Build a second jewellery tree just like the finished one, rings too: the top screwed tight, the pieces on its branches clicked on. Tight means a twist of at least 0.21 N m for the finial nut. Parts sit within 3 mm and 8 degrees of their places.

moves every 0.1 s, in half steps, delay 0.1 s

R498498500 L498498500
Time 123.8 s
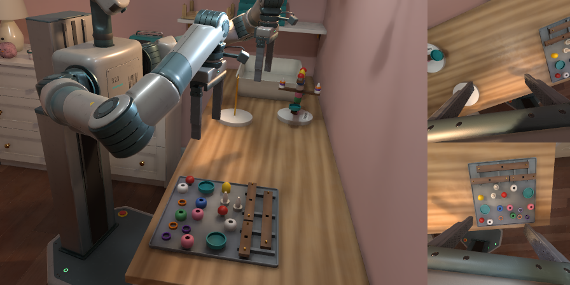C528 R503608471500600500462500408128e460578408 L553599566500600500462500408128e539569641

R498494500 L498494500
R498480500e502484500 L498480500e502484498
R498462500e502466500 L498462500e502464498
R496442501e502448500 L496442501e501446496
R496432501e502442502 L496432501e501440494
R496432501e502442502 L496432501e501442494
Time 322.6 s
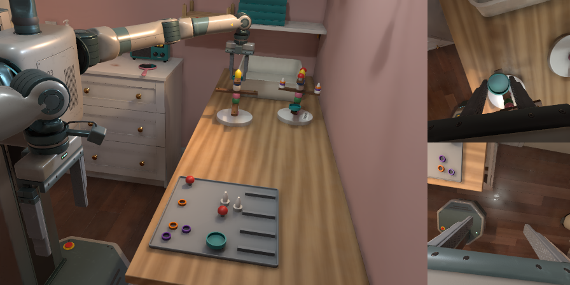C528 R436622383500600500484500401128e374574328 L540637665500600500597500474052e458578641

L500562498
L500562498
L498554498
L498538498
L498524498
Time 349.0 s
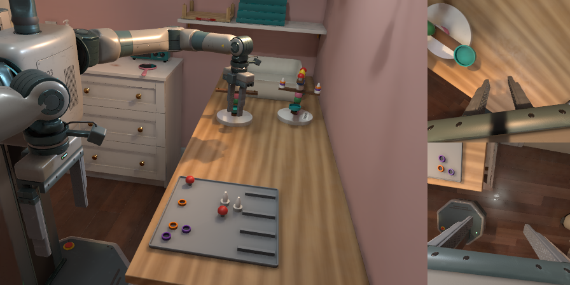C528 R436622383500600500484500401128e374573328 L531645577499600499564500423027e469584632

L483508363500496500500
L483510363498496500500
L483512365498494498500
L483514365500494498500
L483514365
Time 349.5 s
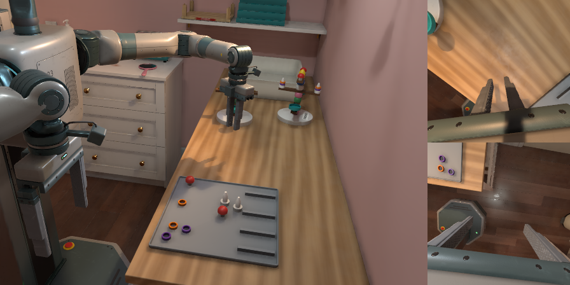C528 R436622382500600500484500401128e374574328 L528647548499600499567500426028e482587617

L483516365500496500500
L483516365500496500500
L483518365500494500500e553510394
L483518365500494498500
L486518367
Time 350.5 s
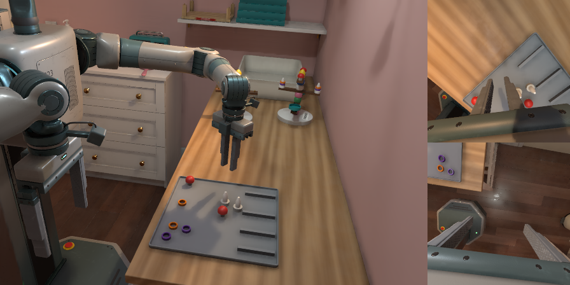C528 R436622382500600500484500401128e374573328 L522656491500600500572500431028e500593570

L488526403
L490522431498496498500
L494514465
L495506485
hold
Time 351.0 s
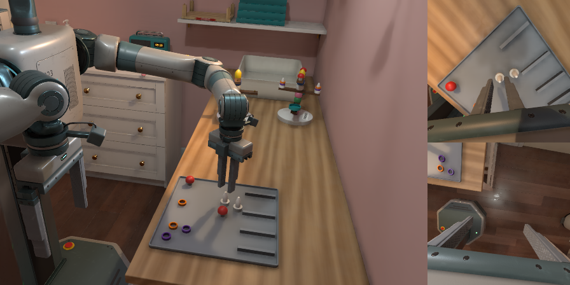C528 R436622382500600500484500401128e374573328 L520661474500600500574500433028e501595557

hold
hold
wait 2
L501498504
hold
L501498504
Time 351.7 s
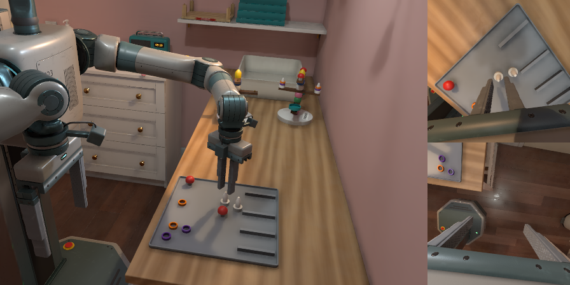C528 R436622382500600500484500401128e374573328 L520661473500600500574500433028e501595557

L499498504
hold
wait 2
L498518500
L498540500
L496556501
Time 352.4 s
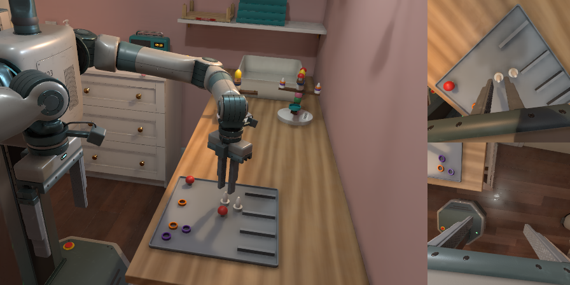C528 R436622382500600500484500401128e374573328 L520662474500600500574500433028e501597557

L496554503
L498536502500500500500
hold
hold
L498498500500500500472
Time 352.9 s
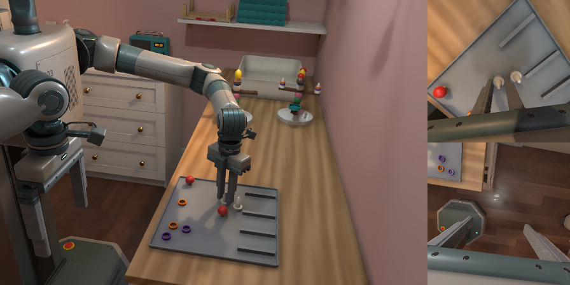C528 R436622382500600500484500401128e374573328 L520671474500600500574500433028e500601556

hold
L498498502
hold
L497496507
L497488519500498500500
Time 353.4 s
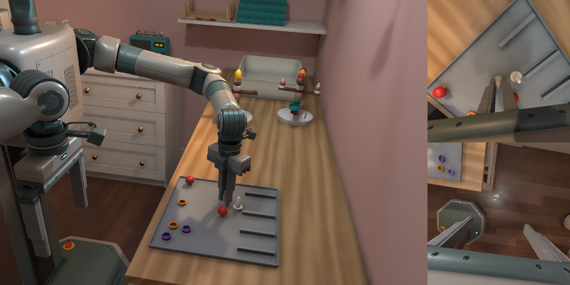C528 R436622382500600500484500401128e374573328 L520671474500600500574500433014e500601556

L496476539500496500500
L498462571500492500500
L497454600500486500500
L496452622500484500500
L496452631500482502500
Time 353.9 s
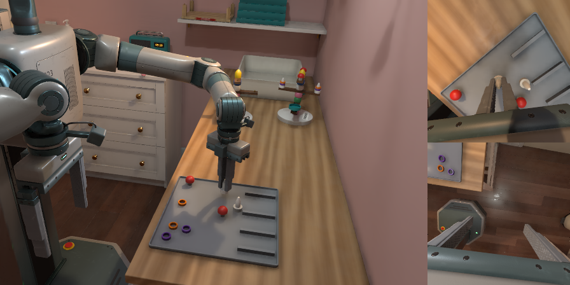C528 R436622382500600500484500401128e374573328 L520665486501600500578500437014e500598566

L496454634500482502500
L496454634500482502500
L496456634500482502500
L494458635502482502500
L494458635502482502500
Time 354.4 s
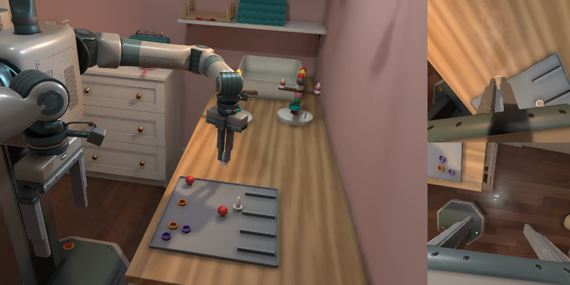C528 R436622382500600500484500401128e374574328 L519655516500600500586500449014e492592597

L494458635502482500500
L497458636500482500500
L495460637500482500500
L495460637500482502500
L494462635500482502500
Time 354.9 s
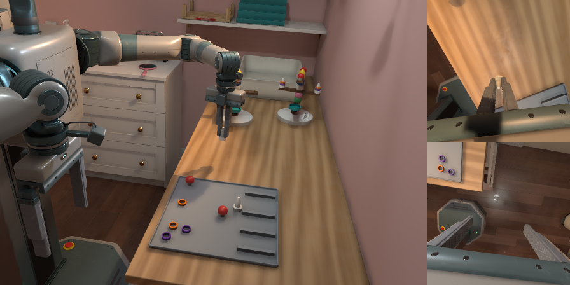C528 R436622382500600500484500401128e374574328 L519646545500600500592500460014e479587620

L496460634500482502500e427474583
L496460634502482500500e424472580
L496460634502480500500e423472574
L495464637502480500500
L497462636502480500500
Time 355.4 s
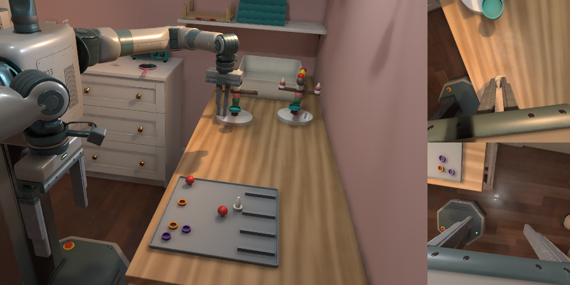C528 R436622383500600500484500401128e374573328 L518639570500600500596500472014e466583634

L494464635500482500500
L496462634500482500500
L494464635500482500500
L495464637502482500500
L494464635502482500500
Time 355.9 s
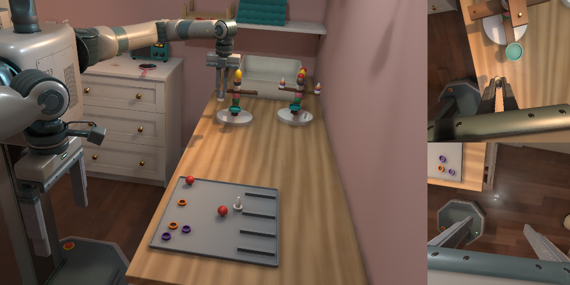C528 R436622383500600500484500401128e374573328 L517631602500600499599500487014e447579648

L494466635502482500500
L496466634502482500500
L496470633502482500500
L495474627502482500500
L495482602502486500500
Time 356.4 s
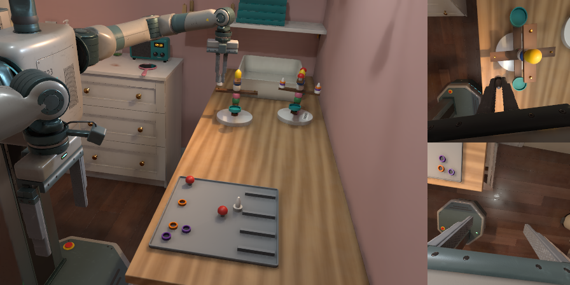C528 R436622383500600500484500401128e374573328 L517625630500600499600500500014e437577652

L497490576502490500500
L497496541
hold
hold
hold
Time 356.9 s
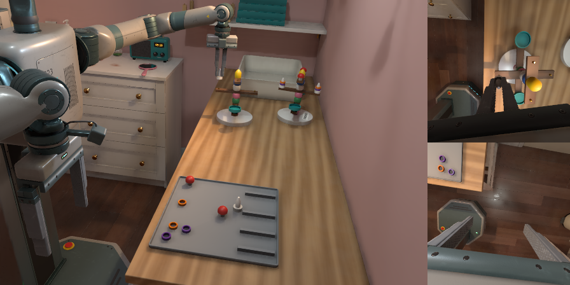C528 R436622383500600500484500401128e374573328 L516624640500600500600500504014e435577653

hold
hold
L498498498
L497498496
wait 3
L498516498
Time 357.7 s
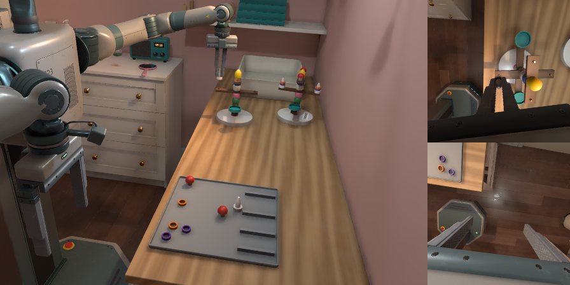C528 R436622383500600500484500401128e374573328 L516624639500600500600500504014e435577653

L498534498
L498550500
L500552500500500498500
L498542500
L498530498
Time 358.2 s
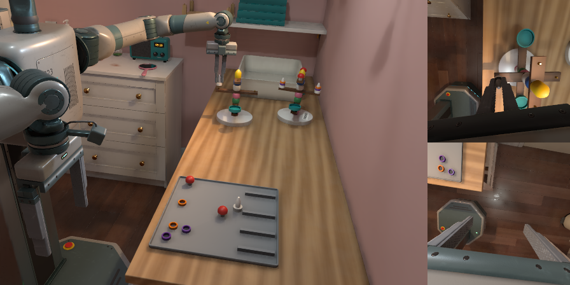C528 R436622383500600500484500401128e374573328 L517632639500600500600500504014e434578654

hold
hold
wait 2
L498502500
L498504498
L498508498
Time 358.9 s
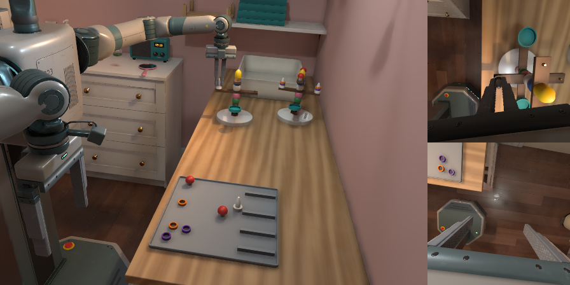C528 R436622383500600500484500401128e374573328 L516635639500600500600500504014e433579654

L498506498
hold
hold
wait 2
L496498499500500500514
L496498499500500500510
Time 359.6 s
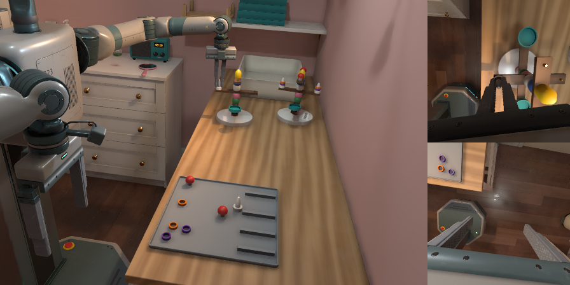C528 R436622383500600500484500401128e374573328 L516636639500600500600500504022e433579654

hold
hold
L499496496
L499486482500498500500
L502478461
L504476426500496500500
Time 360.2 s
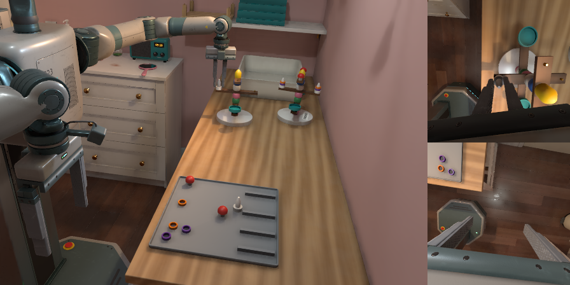C528 R436622383500600500484500401128e374573328 L516635638500600500600500505024e434579654

Re502500502 L506484393500494500500e540496483
L509494371500492500500
L509500361500492500500
L509506361498492500500
L509508359498492500500
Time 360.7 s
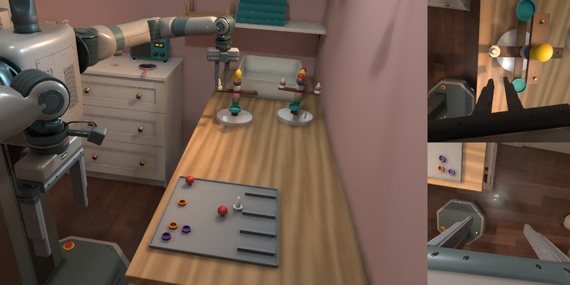C528 R436622383500600500484500401128e374573328 L518633615500600501600500509024e444579650

L509512359498492500500
L507514359498492500500e576506455
L507516359498492500500
L507516361498492500500
L509518361500492500500
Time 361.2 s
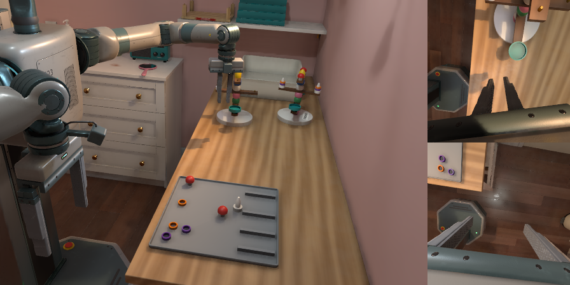C528 R436622383500600500484500401128e374574328 L521636585500600500599500516024e460581640

L509520361500492500500
L509522361500492500500
L509520361498492498500
L509522361498492498500e578514410
L507522361498492498500e577510402
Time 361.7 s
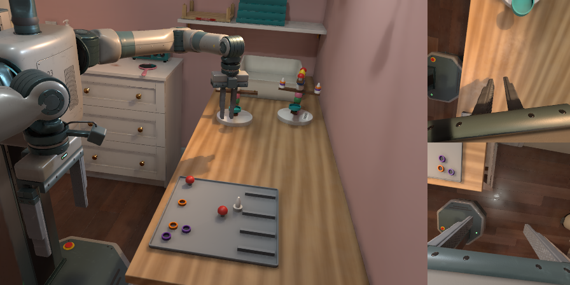C528 R436622382500600500484500401128e374573328 L523641555500600501598500521024e477584623

L507522361498492500500
L507524363500492500500
L509524363500492500500
L509524363500492498500
L509524363498492498500
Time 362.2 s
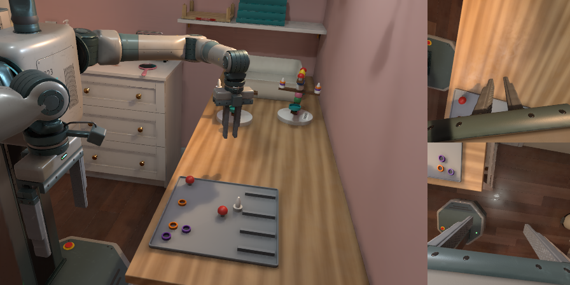C528 R436622382500600500484500401128e374573328 L525646526499600501596500527024e492587600

L507526363498492498500
L508526365498492498500
L507528363498492498500
L510528365500492498500
L510530365500494498500
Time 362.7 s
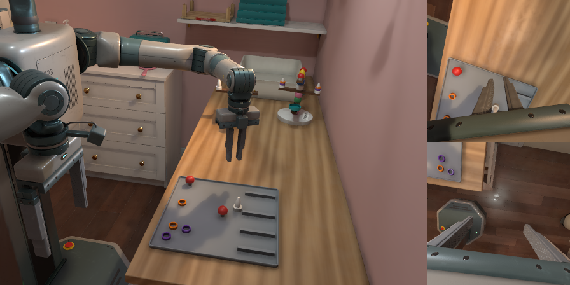C528 R436622382500600500484500401128e374573328 L527651500500600500595500533024e499590579

L508532369500494498500
L507532375498494498500
L505530400498494498500
L504524428
L504514463
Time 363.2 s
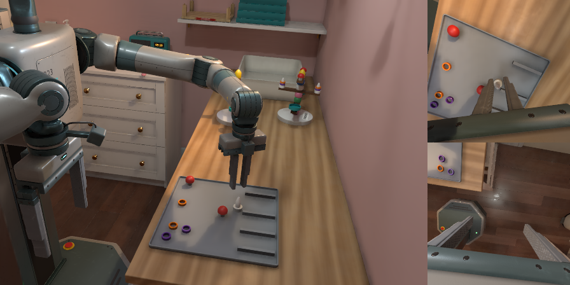C528 R436622382500600500484500401128e374573328 L529658472499600500593500537024e501594552

L502506486
hold
hold
hold
L498498502500498500500
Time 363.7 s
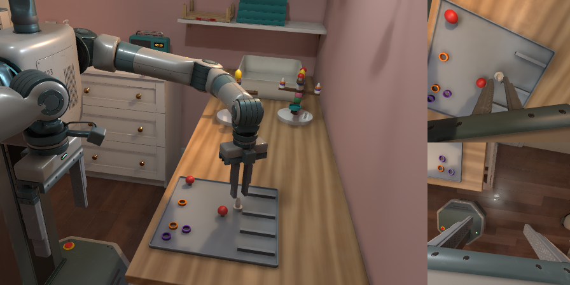C528 R436622382500600500484500401128e374573328 L530661467500600500593500538024e501595548

hold
L498510502
L499530504
L499550504
L499558504
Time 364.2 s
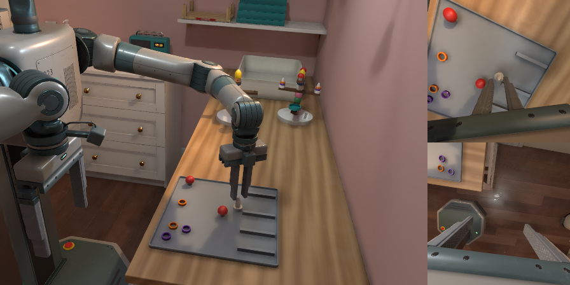C528 R436622382500600500484500401128e374573328 L530665467500600500592500539024e501597547

L499548504
hold
hold
L498500502
L498498502498500500475
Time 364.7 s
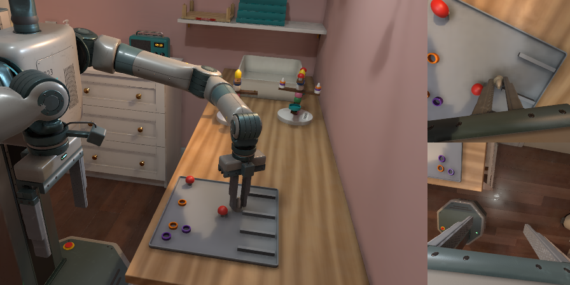C528 R436622382500600500484500401128e374573328 L530671467500600500592500539024e500600547

hold
hold
hold
L500492510500502500500
L503482528500504500500
L508468558500506500500
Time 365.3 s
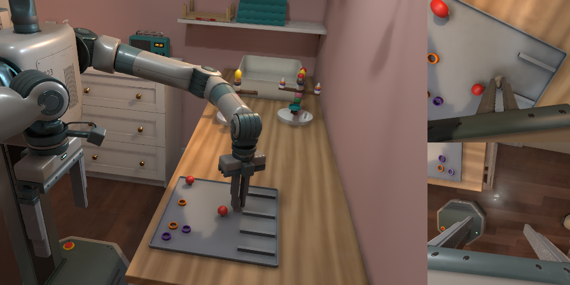C528 R436622382500600500484500401128e374573328 L530671468500600500592500538014e500600549

L513458589500510500500
L517452615500512500500
L520452629500514500500
L521452634500514500500
L519454635500514502500
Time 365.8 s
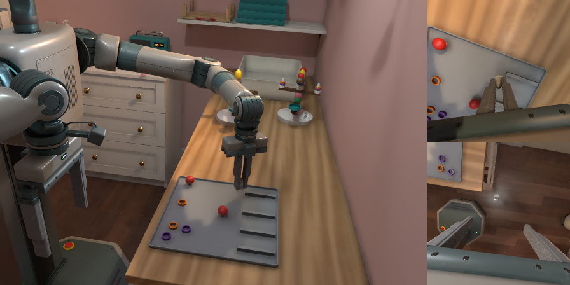C528 R436622382500600500484500401128e374573328 L533662488501600499595500531014e500595570

L519456637502516502500
L521456636502516502500
L521456636502516500500
L521458636500514500500
L519460637500514500500
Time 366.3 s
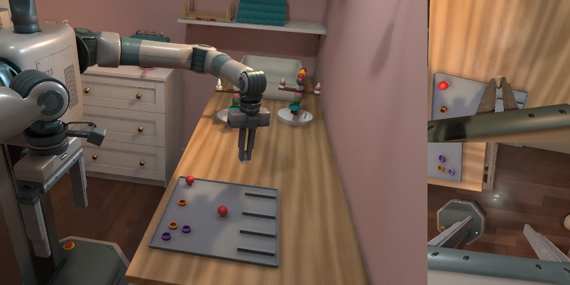C528 R436622382500600500484500401128e374573328 L538653516500600500598500520014e495589593

L521460638500514500500
L521460638500514500500
L521460638500516500500
L521460636500516502500
L521460636502516500500
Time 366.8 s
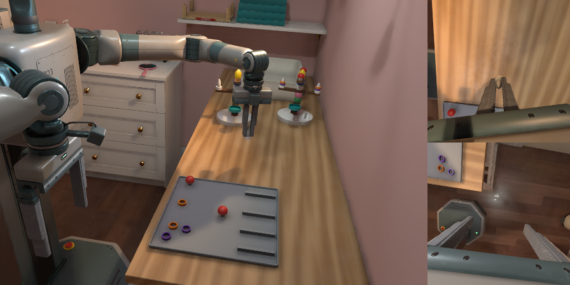C528 R436622382500600500484500401128e374573328 L542645545500600499600500509014e486585611

L521460636502514500500
L519462637502514500500
Re504500501 L519462639500514500500e464474549
L519462639500514500500
L521462638502516500500
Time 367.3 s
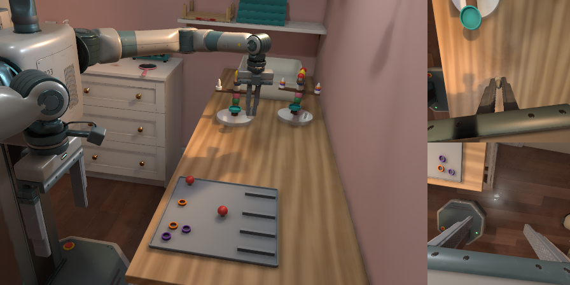C528 R436622383500600500484500401128e374573328 L547637574500600499600500498014e477580624

L521462636502516500500
L521464636502516500500
L521464636502514500500
L521466638502514498500
L521466638502514498500
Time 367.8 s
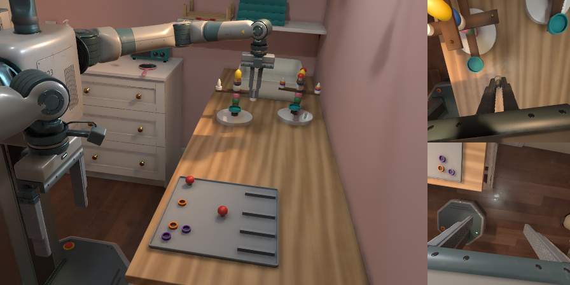C528 R436622383500600500484500401128e374573328 L552630603499600499599501487014e472576629

L519468637502516500500
L520470632502514500500
L518476617502514500500
L513486591
L508494559504506497500
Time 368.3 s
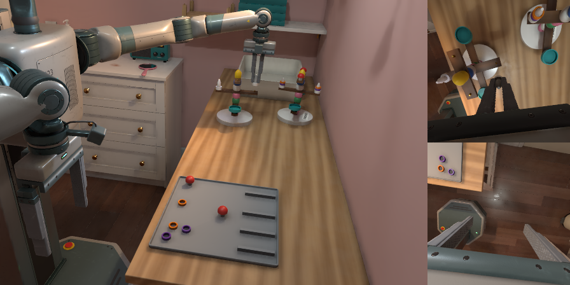C528 R436622383500600500484500401128e374573328 L556624630499600498597500476014e474572627

L503498530
L500498510502502500500
hold
hold
hold
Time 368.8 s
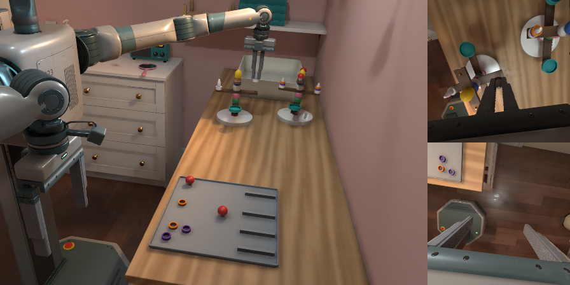C528 R436622383500600500484500401128e374573328 L557624636499600500597500474014e474571626

L499516496
L499534496502500498500
L499552496
L498554498
L498544498
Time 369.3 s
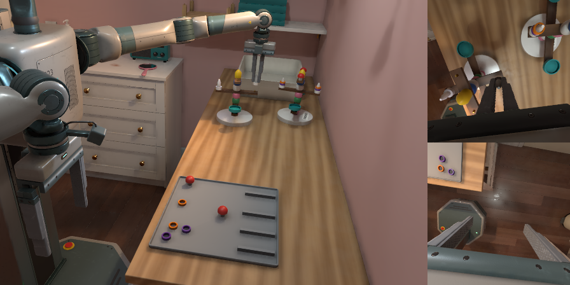C528 R436622383500600500484500401128e374573328 L558630636500600501597500474014e473575627

L496530499
L498514498
hold
hold
hold
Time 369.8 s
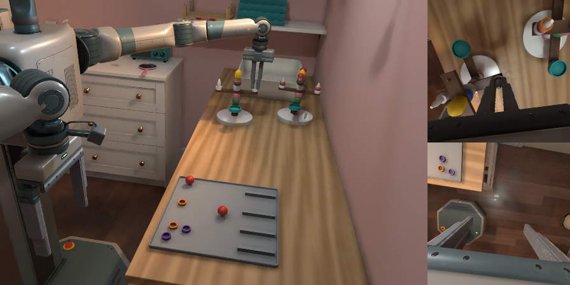C528 R436622383500600500484500401128e374573328 L557635636500600501597500474014e473577628

L498500498
L498504498
L500506498
L500508498
hold
hold
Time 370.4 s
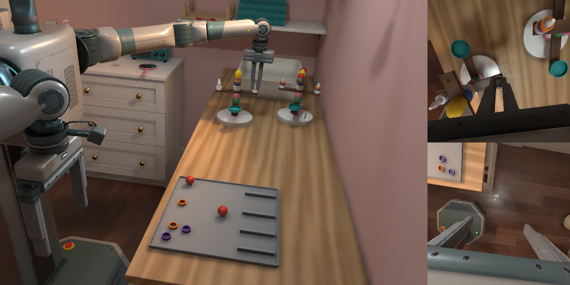C528 R436622383500600500484500401128e374573328 L557636636500600500597500474014e473577628

hold
L500500498
L500498498500500500515
L500498498500500500510
hold
hold
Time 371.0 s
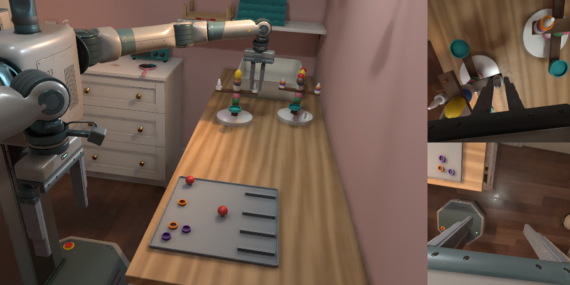C528 R436622383500600500484500401128e374573328 L558636635500600501597500474024e473577627

L495496497
L489494484
L482490465
L470492432
L462496405
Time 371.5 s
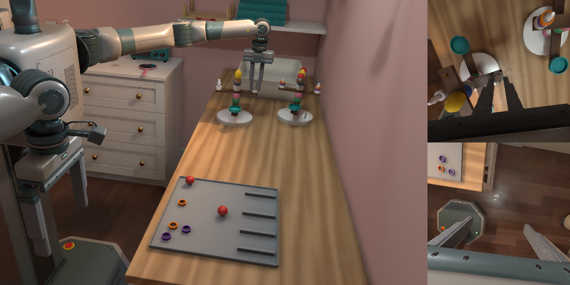C528 R436622383500600500484500401128e374573328 L556635630500600501597500474024e471578630

L452500384500498500500
L448504375498498500510e481504519
L448506371498498500500
L447508369498498500500
L447510369
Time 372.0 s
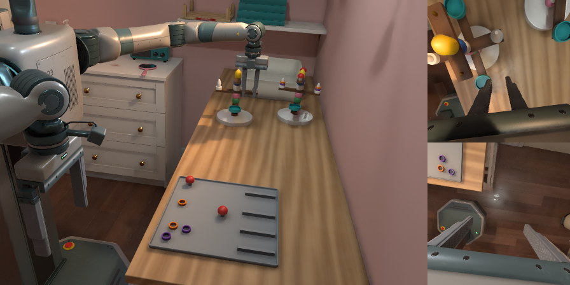C528 R436622383500600500484500401128e374573328 L546636605501600501597500475034e466579634

L446510369
L448510371
L448512371498498500500
L448512371
L447512369
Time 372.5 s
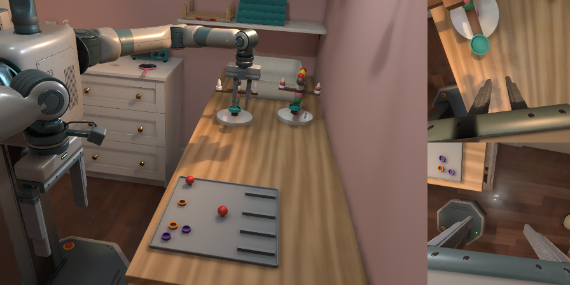C528 R436622383500600500484500401128e374573328 L535639578501600501597499476034e470581631

L448512371498498502500e538506461
L448514371e545506452
L448514373498498502500e548508445
L448514371e551510439
L448514373498498500500
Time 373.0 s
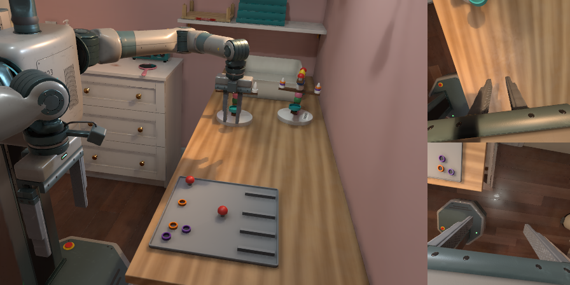C528 R436622382500600500484500401128e374573328 L525642550500600501597500478034e479583621

L448514373
L448514373498498500500
L448514373
L448516373
L448514373498498500500
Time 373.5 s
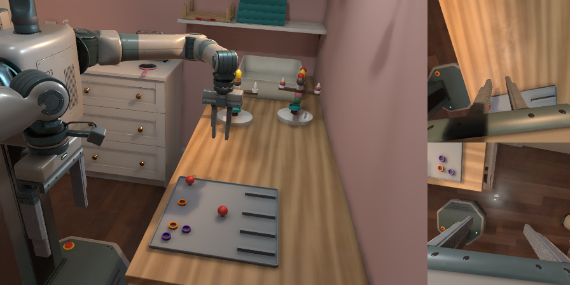C528 R436622382500600500484500401128e374573328 L514645523500600501598500479034e490586604

L448516373e547508393
L448516373e542512389
L448516375e538512386
L447516375500498500500
L448516375
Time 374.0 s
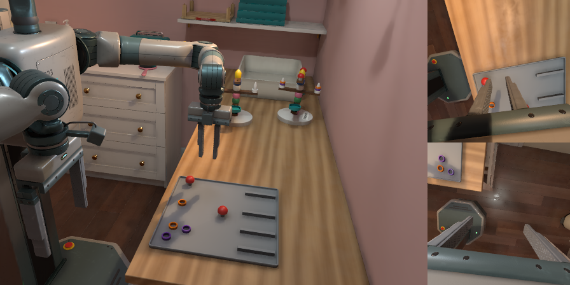C528 R436622382500600500484500401128e374573328 L504649496500600501598500480034e499588580

L448516375
L448516375
L447518375498498500500
L447518375
L448518375
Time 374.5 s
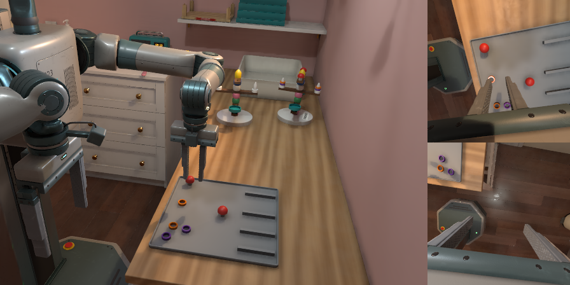C528 R436622382500600500484500401128e374573328 L493653469500600501598501481034e502591553

L448518375498498498500
L448520375
L449522379
L452522386
L462522407
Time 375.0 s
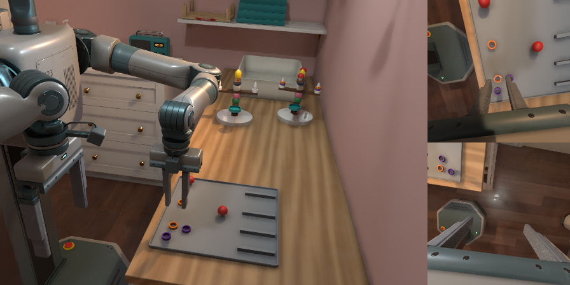C528 R436622382500600500484500401128e374573328 L483658443500600501598500482034e498594526

L473518434
L484512464
L491504485
hold
hold
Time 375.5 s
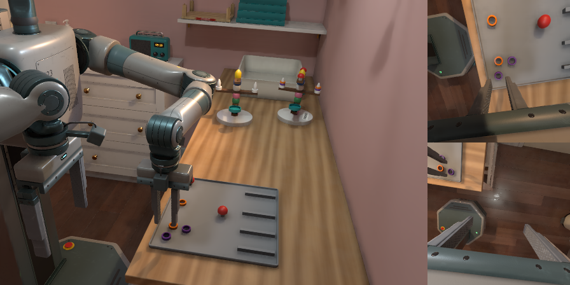C528 R436622382500600500484500401128e374573328 L479661434500600501598500482034e495596517

hold
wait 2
L501498504500498500500
L501498506
hold
hold
